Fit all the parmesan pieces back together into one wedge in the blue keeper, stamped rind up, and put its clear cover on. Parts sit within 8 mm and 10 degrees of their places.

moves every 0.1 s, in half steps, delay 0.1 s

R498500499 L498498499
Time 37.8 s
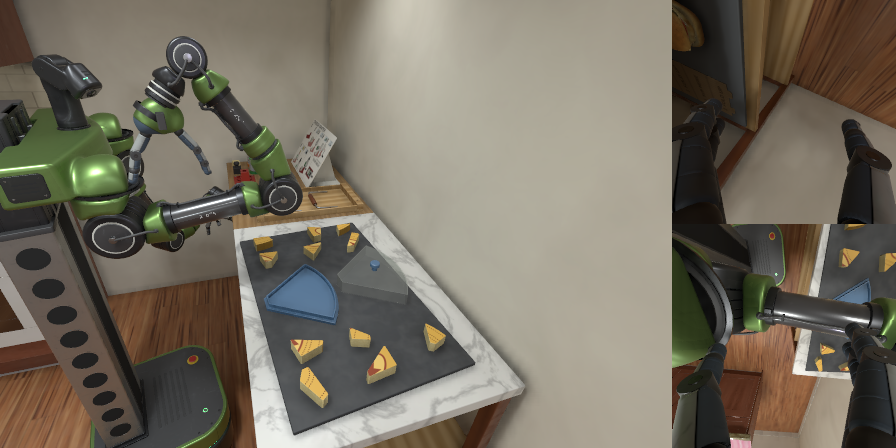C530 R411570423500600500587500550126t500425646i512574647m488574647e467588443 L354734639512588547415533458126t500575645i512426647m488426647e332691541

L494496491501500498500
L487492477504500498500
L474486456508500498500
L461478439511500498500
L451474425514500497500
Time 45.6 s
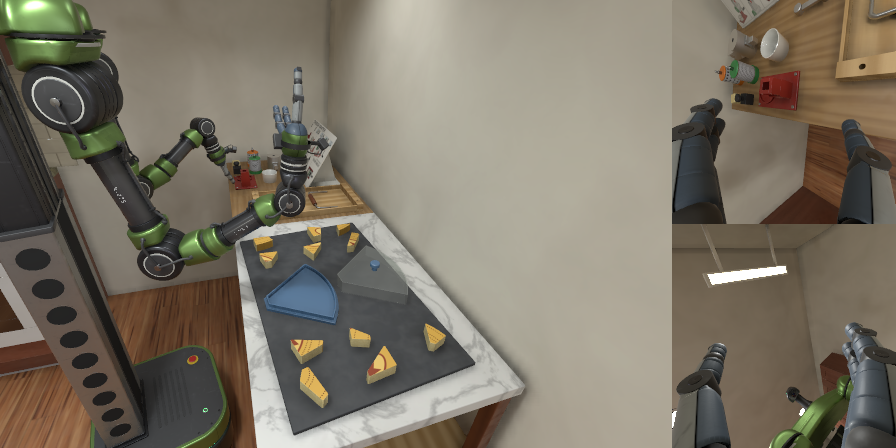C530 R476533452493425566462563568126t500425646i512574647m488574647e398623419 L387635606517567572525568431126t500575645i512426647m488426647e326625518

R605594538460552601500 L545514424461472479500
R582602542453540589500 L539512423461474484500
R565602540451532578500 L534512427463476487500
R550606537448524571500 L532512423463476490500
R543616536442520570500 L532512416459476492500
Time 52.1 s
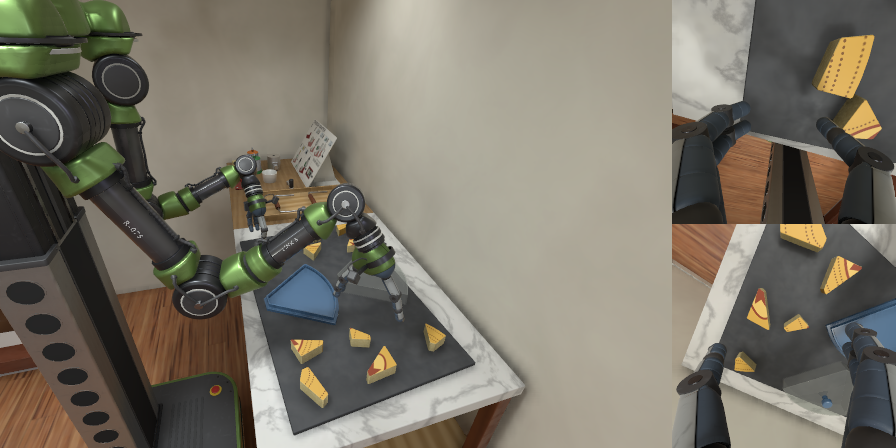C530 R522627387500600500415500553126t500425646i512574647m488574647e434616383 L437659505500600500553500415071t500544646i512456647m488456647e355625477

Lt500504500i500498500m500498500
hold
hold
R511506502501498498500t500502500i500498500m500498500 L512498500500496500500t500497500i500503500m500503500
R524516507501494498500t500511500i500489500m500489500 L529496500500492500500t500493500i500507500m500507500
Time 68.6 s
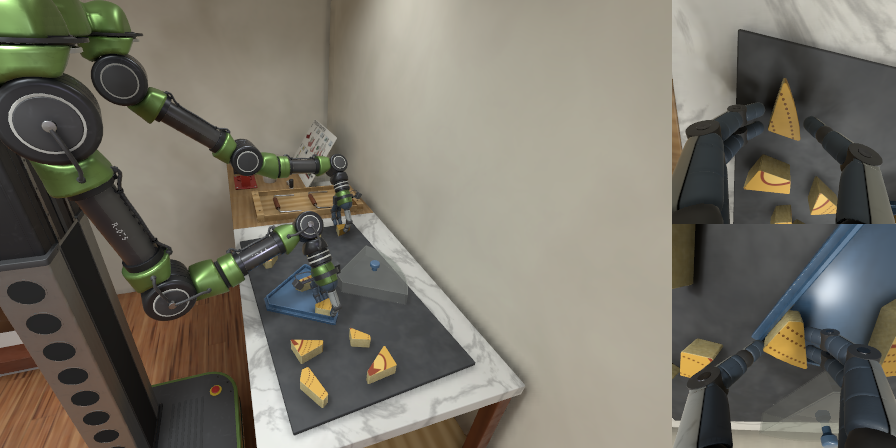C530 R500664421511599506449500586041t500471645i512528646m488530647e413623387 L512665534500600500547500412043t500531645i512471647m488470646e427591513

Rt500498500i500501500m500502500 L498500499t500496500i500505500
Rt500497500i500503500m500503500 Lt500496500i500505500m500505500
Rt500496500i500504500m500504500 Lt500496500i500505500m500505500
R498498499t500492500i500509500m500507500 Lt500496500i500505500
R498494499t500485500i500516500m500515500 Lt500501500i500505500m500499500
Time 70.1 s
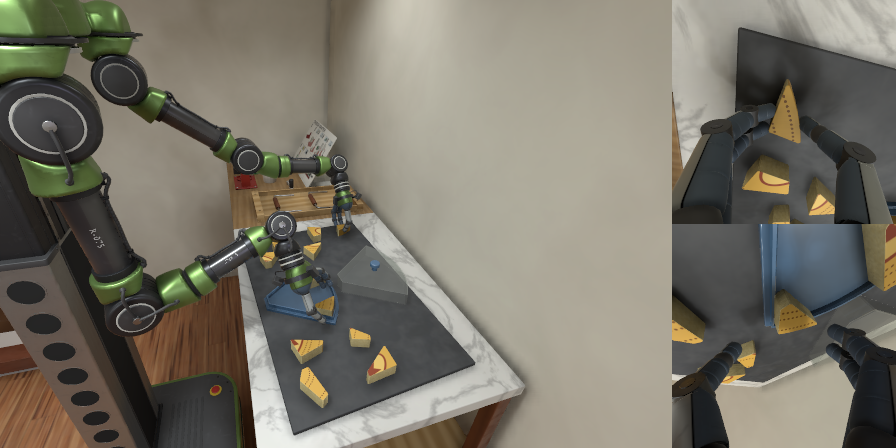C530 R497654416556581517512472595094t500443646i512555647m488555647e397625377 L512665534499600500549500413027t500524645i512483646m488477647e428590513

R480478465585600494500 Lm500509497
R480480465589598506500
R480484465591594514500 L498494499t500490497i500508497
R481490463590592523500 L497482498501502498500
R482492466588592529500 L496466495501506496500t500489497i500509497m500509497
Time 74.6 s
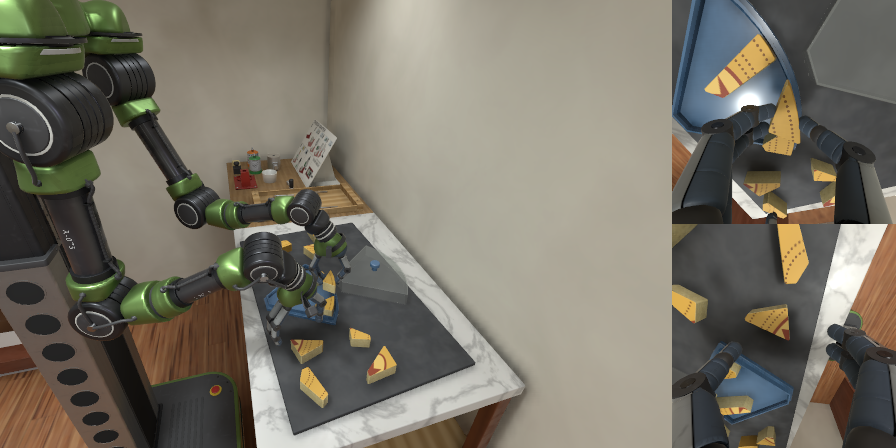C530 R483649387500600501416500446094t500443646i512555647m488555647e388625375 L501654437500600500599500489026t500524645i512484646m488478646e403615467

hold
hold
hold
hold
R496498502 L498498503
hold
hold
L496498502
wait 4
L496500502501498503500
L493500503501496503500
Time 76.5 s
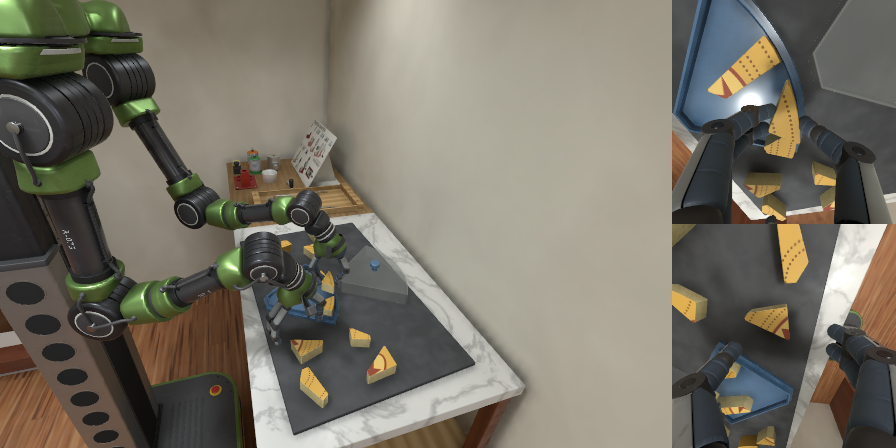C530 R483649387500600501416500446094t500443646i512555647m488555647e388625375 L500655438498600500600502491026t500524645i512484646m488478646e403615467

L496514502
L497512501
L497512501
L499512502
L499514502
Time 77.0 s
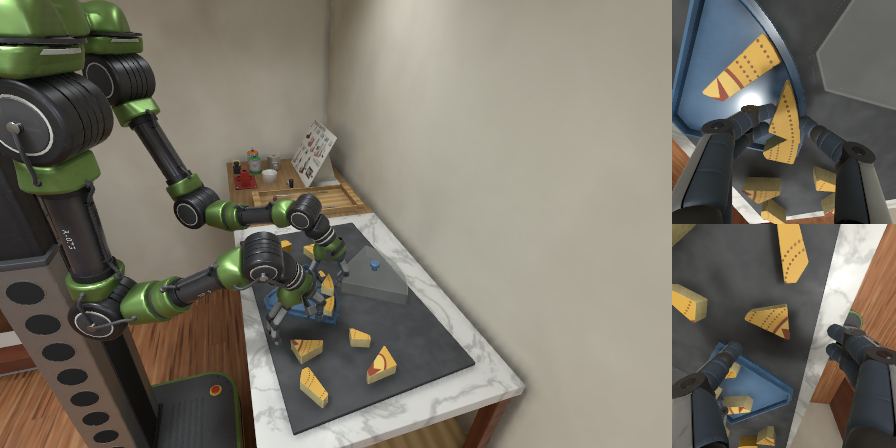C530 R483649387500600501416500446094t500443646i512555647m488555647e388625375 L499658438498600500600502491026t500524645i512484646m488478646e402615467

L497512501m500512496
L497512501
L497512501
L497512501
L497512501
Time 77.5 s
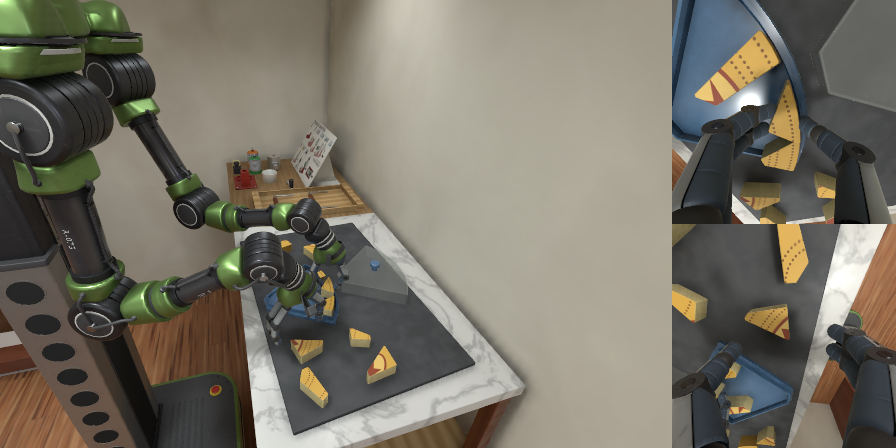C530 R483649387500600501416500446094t500443646i512555647m488555647e388625375 L500661438498600500600502491026t500524645i512484646m488478646e402615467

L497514501
L497514501
L499510502
hold
hold
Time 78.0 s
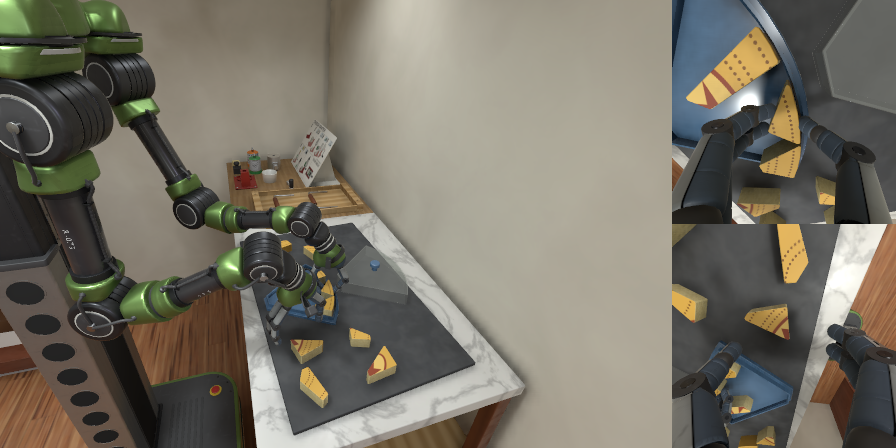C530 R483649387500600501416500446094t500443646i512555647m488555647e388625375 L499663438498600500600502491026t500523645i512484646m488478646e402615467

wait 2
Lt500494498i500505498m500506498
R499498502 Lt500501500i500501500m500501500
Lt500502500i500499500m500499500
Lt500503500i500498500m500498500
Lt500504500i500496500m500496500
L497498501t500505500i500490500m500495500
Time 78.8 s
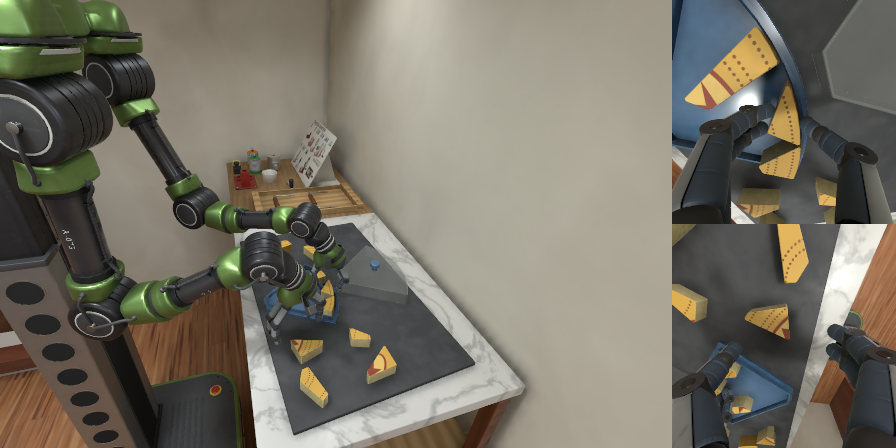C530 R483649388500600501416500446094t500443646i512555647m488555647e388625375 L500664438498600500600502491030t500526645i512482647m488475646e402615467

L497494501t500503501i500490500m500496500
L496488502m500499500
L496474502
L497464501i500499500
L497462501
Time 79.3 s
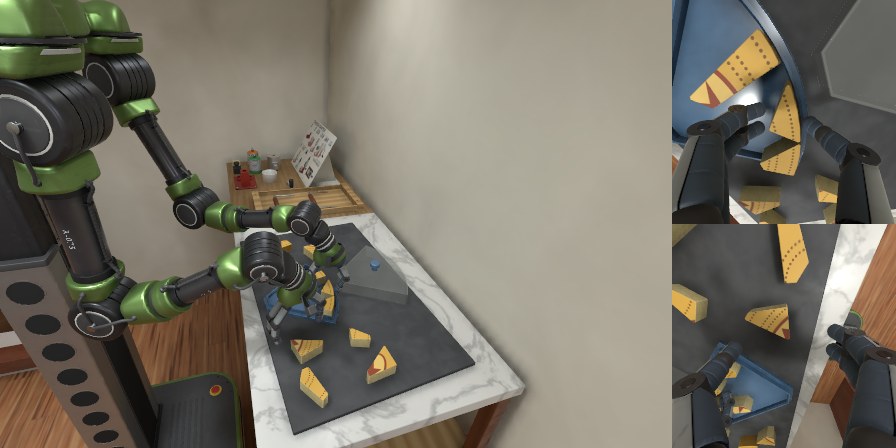C530 R483649387500600501416500446094t500443646i512555647m488555647e388625375 L499661438498600500600502491041t500530646i512472647m488472646e402615467

L497468501
hold
L497492501
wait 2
R497496501 L499496502
R497484501e502486501 L499484502e502484501
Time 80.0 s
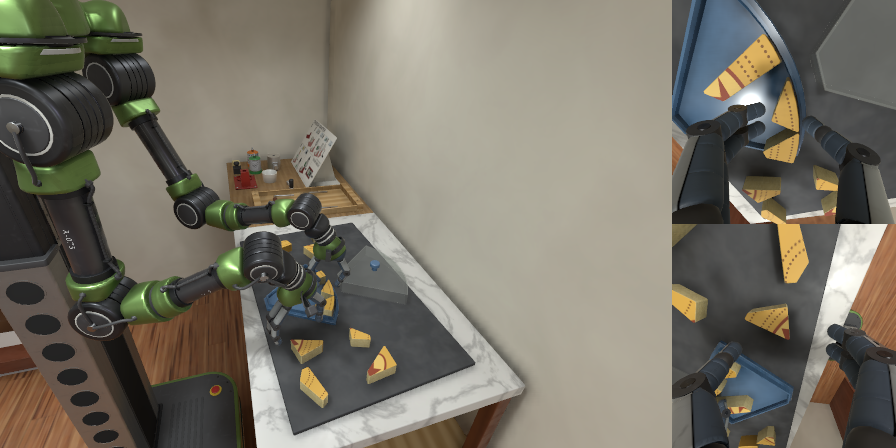C530 R483649387500600501416500446094t500443646i512555647m488555647e388625375 L499657438498600500600502491041t500530646i512472647m488472646e402615467

R497466501e502468501 L499468502e502468501
R499448502e503454499 L497448501e502452501
R496434502e507446500 L497434501e503446499
R496436502e506446499 L497434501e503444499
R497438501e504446501 L497438501e503444499
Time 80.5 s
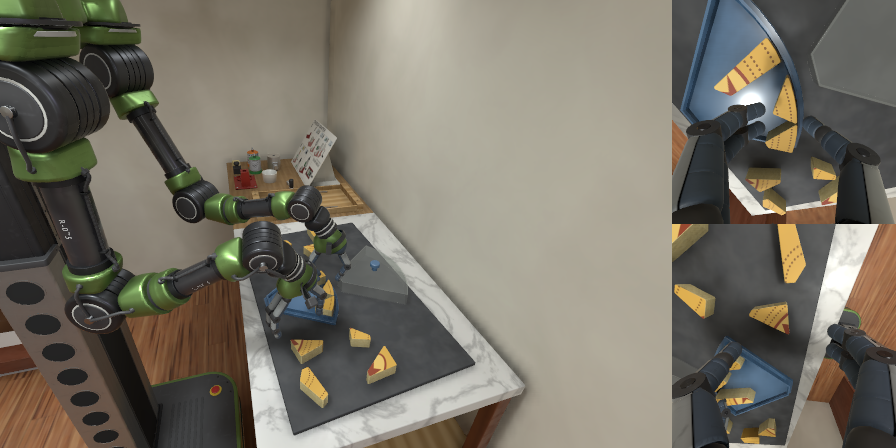C530 R483641387500600501416500446094t500443646i512555647m488555647e388619375 L500650438498600500600502491041t500530646i512472647m488472646e402609467

R497444501e503446499 L496446502e502446501
R499444502e503446499 L496446502e500446500
R499446502e502446501 L496446502e500446500
R497446501e500446500 L497446501e502444501
R497452501e497444501 L497452501e500444500
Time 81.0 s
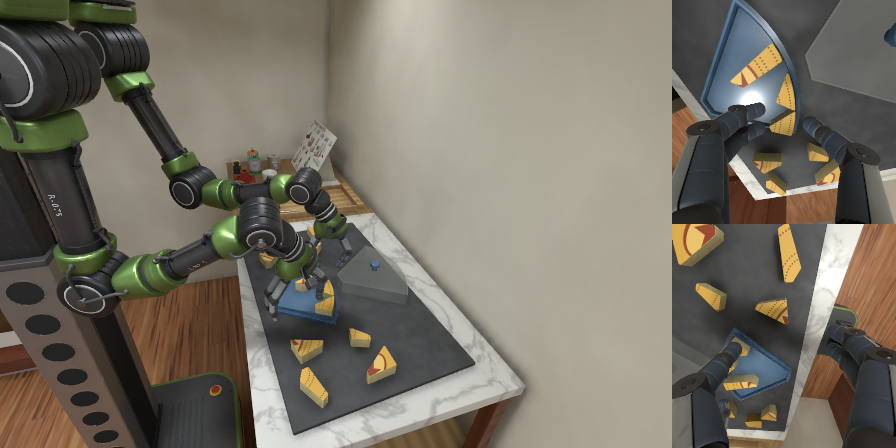C530 R483630388500600501416500446094t500443646i512555647m488555647e389608375 L499638438498600500600502491041t500530646i512472647m488472646e403598467

R497466501e496452499 L497466501e500454500
hold
hold
hold
hold
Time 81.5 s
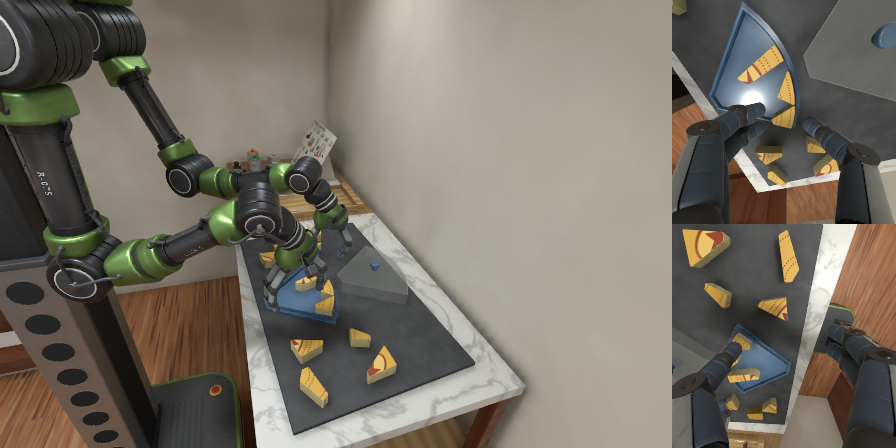C530 R483624387499600501416500446094t500443646i512555647m488555647e388600375 L499632438498600500600502491041t500530646i512472647m488472646e402590467

R499510502498502499500 L496500517498490499500t500504500i500496500m500496500
R503528502498506499500 L492506533498476499500t500512500i500487500m500487500
R507554504498510499500 L486516558500458500500t500520500i500479500m500479500
R511578505500514500500 L480524581500442500500t500523500i500476500m500476500
R516602505500520500500 L476534609500422500500
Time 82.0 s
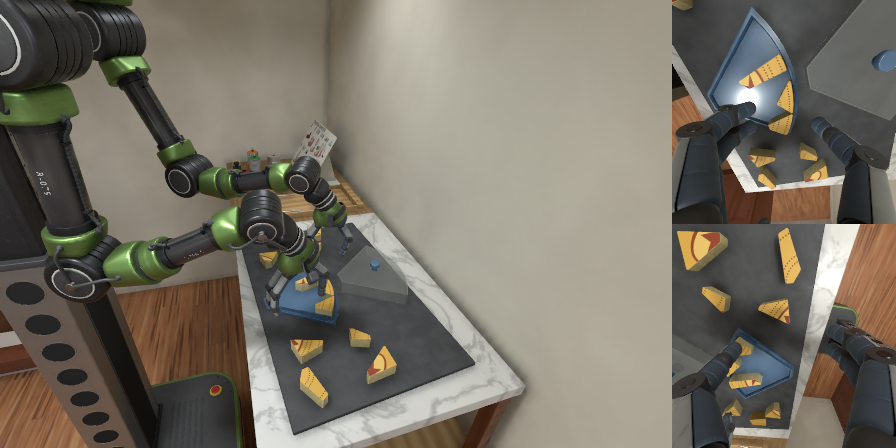C530 R484629388500600500414500449094t500443646i512555647m488555647e387599375 L499634444498600499600502506069t500543646i512457647m488458647e401591468

R518616505498522499500 L472540633501404498500
R518614505498522499500 L471544646501392498500
R517604504499520497500 L470546650503386499500
R512582503499516497500 L469546652503384499500
R511562502499512497500 L469548652503384499500
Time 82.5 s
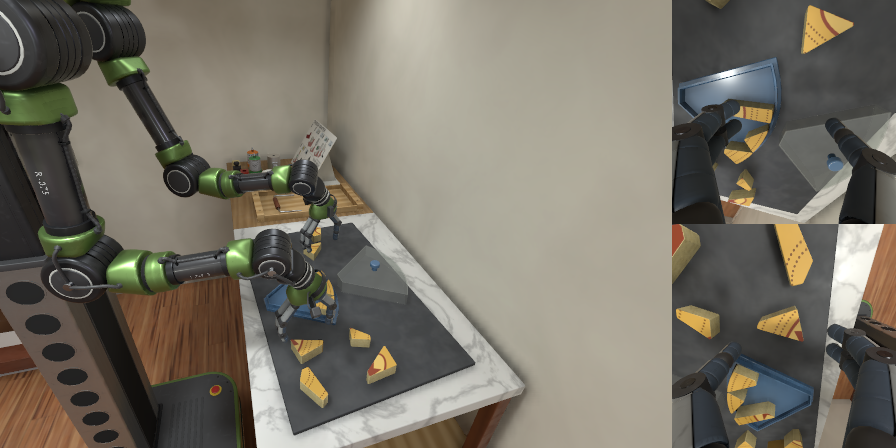C530 R488651388499600500408499462094t500443646i512555647m488555647e386599375 L494642471499600498572503569094t500556646i512444647m488445647e396593474

R506538502 L469546652503382499500
R502522501 L468546651503384499500
R499510502500502500500 L470544648503386502500
L470542641503392502500
L474538627503402502500
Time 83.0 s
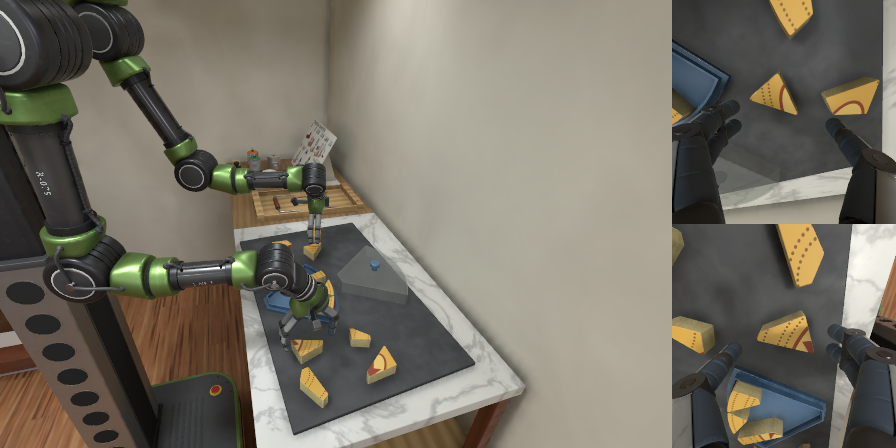C530 R489658389500600500406500466094t500443646i512555647m488555647e386599375 L488652502500600498499502600094t500556646i512444647m488445646e400592481

L476532609504416501500
L480524585502434501500
L484518564502450501500
L490510541502468501500
L493506524502480501500
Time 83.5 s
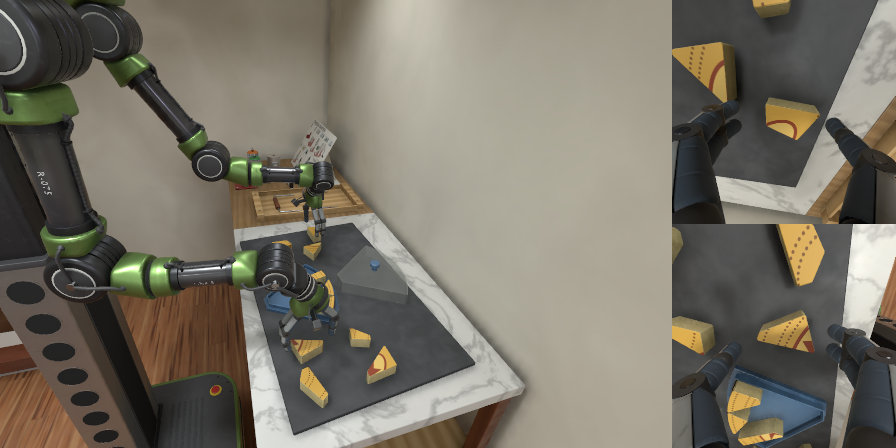C530 R489659389500600500406500466094t500443646i512555647m488555647e387599375 L484658521500600499449501586094t500556646i512444647m488445646e409587490

L495502511
hold
hold
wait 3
L499498497
hold
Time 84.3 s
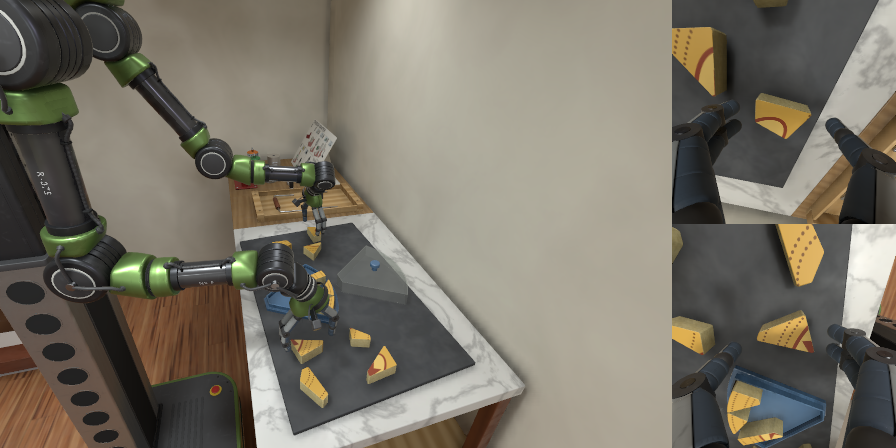C530 R489659389500600500406500466094t500443646i512555647m488555647e386599375 L484659523500600500444500583094t500556646i512444647m488445646e411586491

hold
hold
hold
R498512499t500505500i500496500m500495500
R498524496
R498532496i500496500
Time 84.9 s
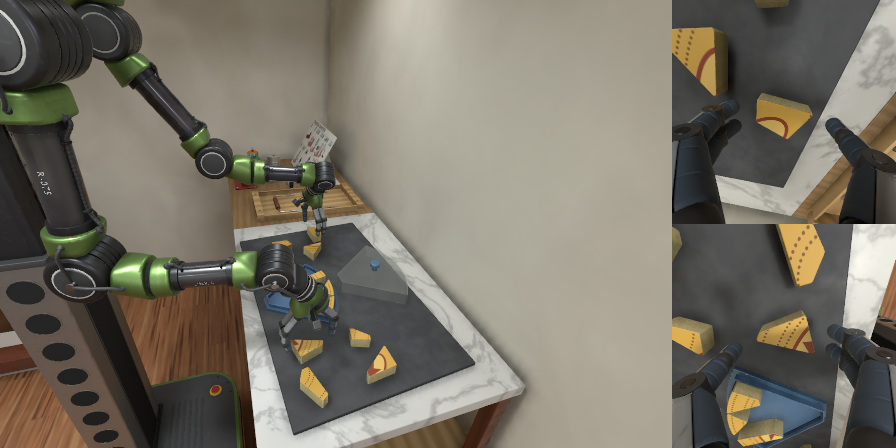C530 R489660389500600500406500466091t500445646i512554647m488553647e387599375 L484659523500600500444500583094t500556646i512444647m488445646e411585491

R498532499t500505500i500496500m500495500
R497526501t500505500i500496500m500495500
R497518501t500505500i500496500m500495500
R498510499t500505500i500496500m500495500
Rt500505500i500496500m500495500
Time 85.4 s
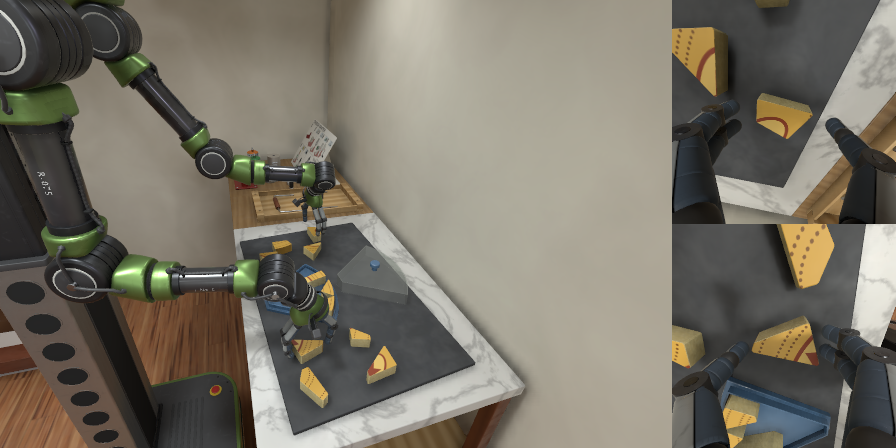C530 R489665389500600500406500466077t500452646i512548647m488546647e387599375 L484659523500600500444500583094t500556646i512444647m488445646e411585491

Rt500505500i500496500m500495500
Rt500505500i500495500m500495500
Rt500499500i500495500m500499500
Rt500499500i500495500
Ri500495500
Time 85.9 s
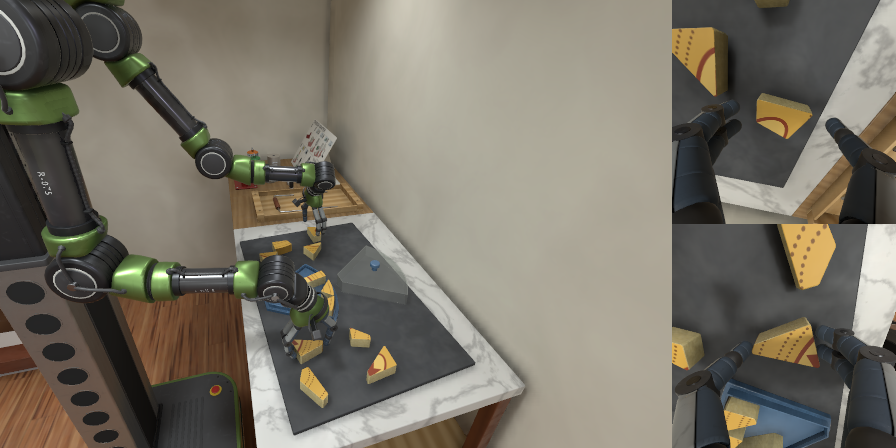C530 R489666388500600500406500466069t500456646i512542647m488543647e387600375 L484659523500600500444500583094t500556646i512444647m488445646e411585491

Ri500495500
Ri500495500
Ri500495500
Ri500499500
Rt500507500i500496500m500495500
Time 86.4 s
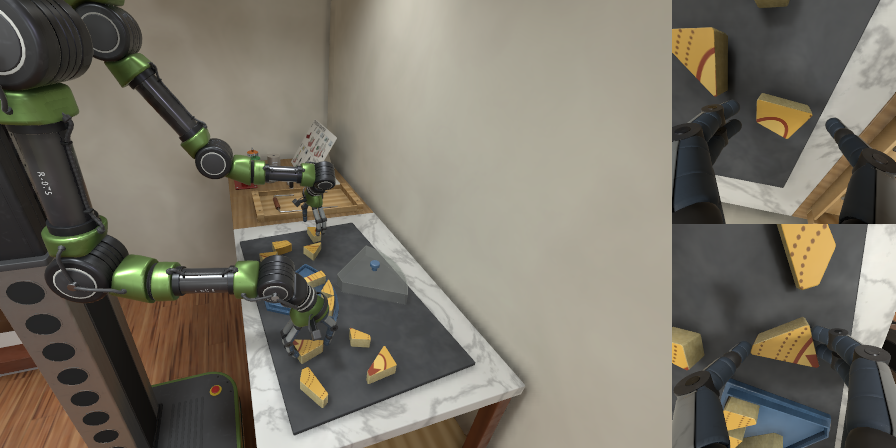C530 R489666388500600500406500466068t500455646i512537647m488543647e387600375 L484659523500600500444500583094t500556646i512444647m488445646e411585491

Rt500513499i500493499m500491500
Rt500516498i500489498m500489499
Rm500489499
Rt500515498i500487498m500487499
R497498501m500486498
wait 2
R497496501
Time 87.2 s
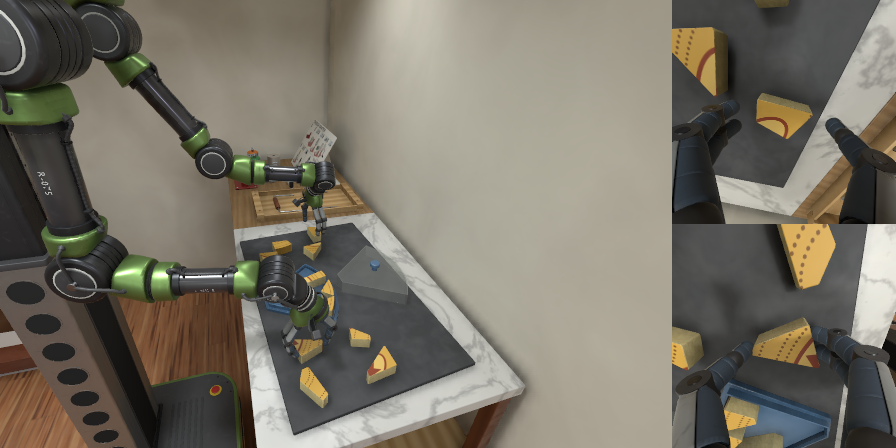C530 R489666388500600500406500466063t500458645i512536647m488541647e387600375 L484659523500600500444500583094t500556646i512444647m488445646e411586491

R499482502
R498466506500498500500
R500446522500492500500
R502434544500484500500
R505436583500472500500
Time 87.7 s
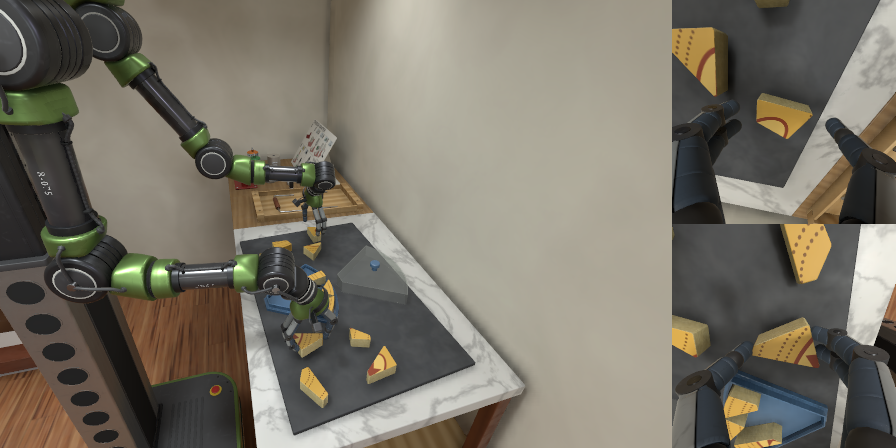C530 R489660390500600500407500464063t500458645i512536647m488541647e387599375 L484659523500600500444500583094t500556646i512444647m488445646e411586491

R506446619500462500500
R508464644500456500500
R509480654500454500500
R510490655502456501500
R506498650502458501500
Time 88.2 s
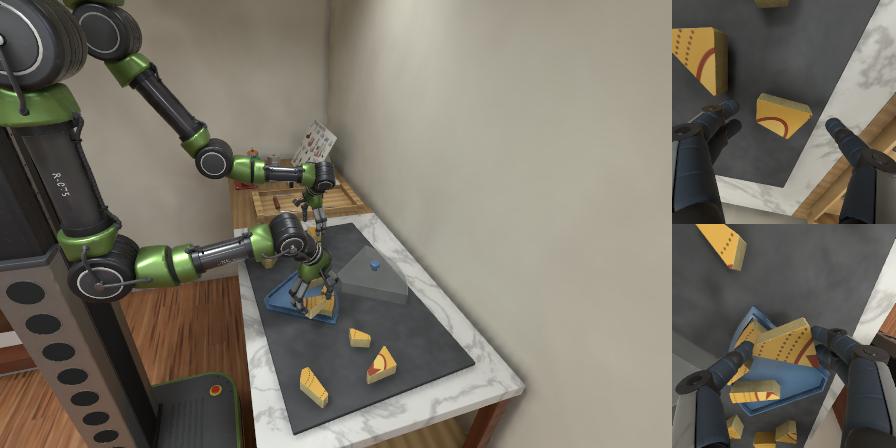C530 R492652416500600499420499440063t500458645i512536647m488541647e395600375 L484659523500600500444500583094t500556646i512444647m488445646e411585491

R505502635503464499500
R505506616503470499500
R504510589503478499500
R503512564502484501500
R500512540502490501500
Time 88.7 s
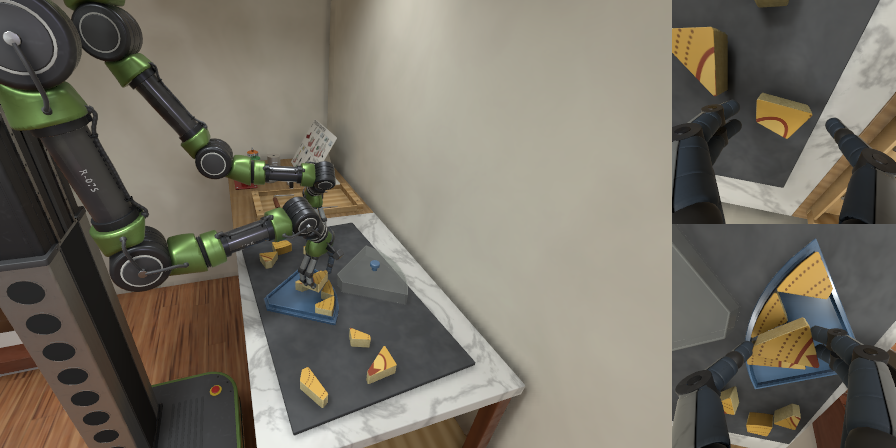C530 R493653440500600499436500424063t500458645i512536647m488541647e406599382 L484659523500600500444500583094t500556646i512444647m488445646e411586491

R501506524
hold
R499500504
hold
hold
hold
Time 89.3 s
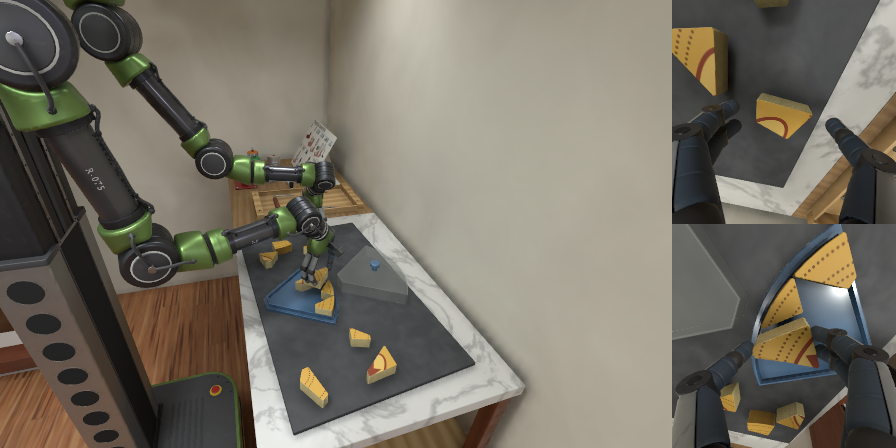C530 R494655445500600500438500422063t500458645i512536647m488541647e409598385 L484659523500600500444500583094t500556646i512444647m488445646e411586491

hold
hold
R499498497
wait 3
Lt500496500i500504500m500505500
R497500498498500499500 L497502501
R497502498497502498500 L496506499501500498500t500496500i500505500m500505500
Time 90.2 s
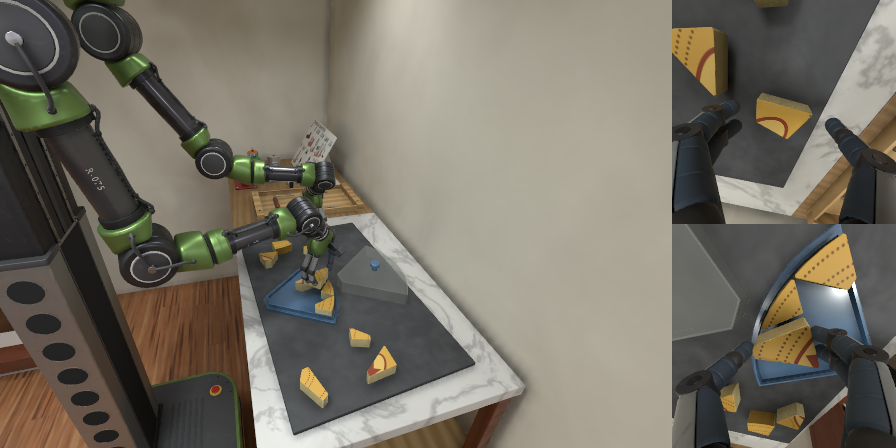C530 R494655444500600500438500422063t500458645i512536647m488541647e409598385 L484659523500600500444500583091t500555646i512446647m488447646e411586491

R497506498 L496510499t500496500i500505500m500504500
R498508499 L496512499t500496500i500503500m500503500
R498510499498500499500 L498512499t500498500i500502500m500502500
R498512499 L498512499t500496500i500504500m500504500
R498512499 L498514499t500500499i500501500m500500501
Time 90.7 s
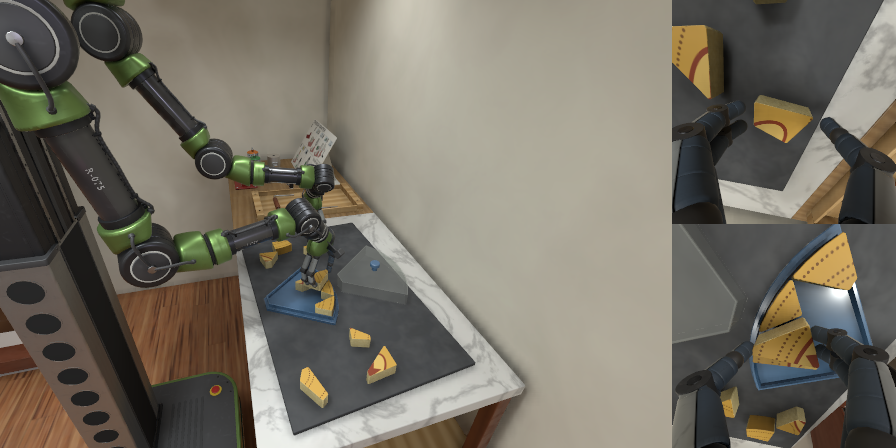C530 R494656444501600498437499422063t500458645i512536647m488541647e409598385 L484661523500600500444500583081t500550646i512451647m488451646e411586491

R498514499 L498514499t500501500m500499500
R498514499 L498514499t500502500m500499500
R498514499 L498512499t500501500
R498512499
R498512499 L496504499
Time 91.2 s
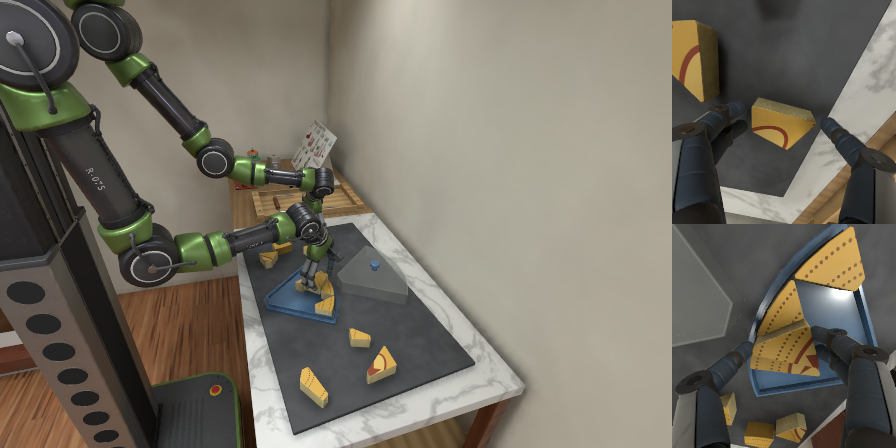C530 R494660444501600498438499422063t500458645i512536647m488541647e409598385 L484665523500600500444500583081t500550645i512452647m488452647e412585491

R498512499
R498512499 L496500499
R497512501
R497512501
L498498499
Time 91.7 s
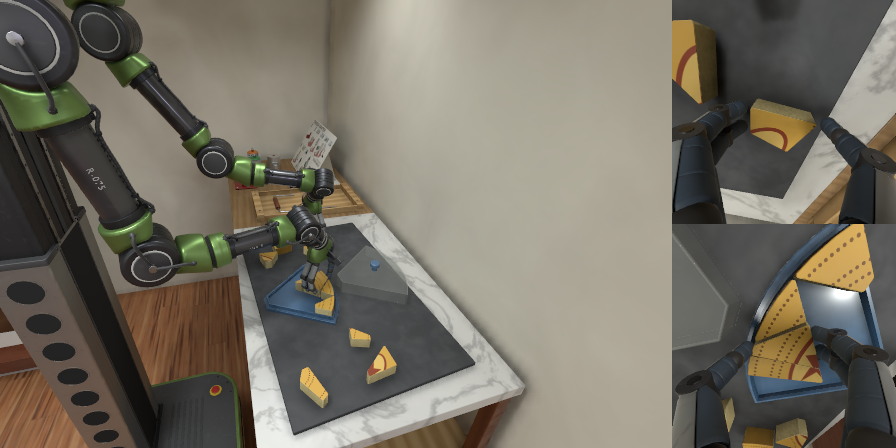C530 R494662444501600498438499422063t500458645i512536647m488541647e409598385 L484665523500600500444500583081t500550645i512452647m488452647e412585491

R498504499
hold
hold
Rt500511499i500490498m500490499 L498500499498502499500t500495500i500504500m500504500
Rt500504500i500497500m500497500 L498502499t500494500i500505500m500505500
R498498499t500499500i500501500m500501500 Lm500505500
